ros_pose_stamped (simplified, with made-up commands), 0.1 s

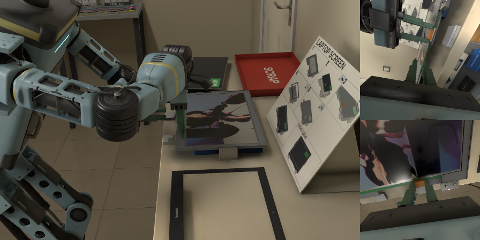R 501 -91 53, 0 0 -100, -1 -100 0, 25. L 445 -19 56, 100 -1 -6, -6 -1 -100, 16. Base. Camera 539 -1260 657, -3 89 -45, 100 1 -5
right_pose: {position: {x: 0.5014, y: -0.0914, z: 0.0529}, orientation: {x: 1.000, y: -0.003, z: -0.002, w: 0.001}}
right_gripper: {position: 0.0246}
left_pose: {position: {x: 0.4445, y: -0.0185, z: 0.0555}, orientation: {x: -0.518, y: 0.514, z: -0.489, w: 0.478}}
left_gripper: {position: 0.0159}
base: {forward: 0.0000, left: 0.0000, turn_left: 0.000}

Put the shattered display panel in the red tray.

right_pose: {position: {x: 0.5024, y: -0.0914, z: 0.0623}, orientation: {x: 1.000, y: -0.003, z: -0.001, w: 0.001}}
right_gripper: {position: 0.0000}
left_pose: {position: {x: 0.4606, y: -0.0178, z: 0.0456}, orientation: {x: -0.509, y: 0.505, z: -0.499, w: 0.486}}
base: {forward: -0.0001, left: 0.0001, turn_left: 0.000}
